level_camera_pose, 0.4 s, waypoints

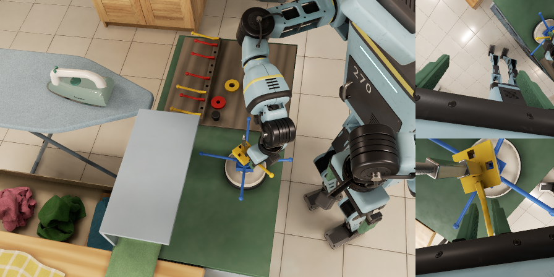R 38 1163 571, -27 96 5, 81 20 55, 22. L 200 804 301, 0 100 0, -37 0 93, 110. Base. Camera 1323, -8 87 49, 100 10 0
R510791393473596505581520555022 L550701325500600500463500593110 B500500500

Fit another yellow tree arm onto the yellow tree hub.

R512781393474596507583518553022
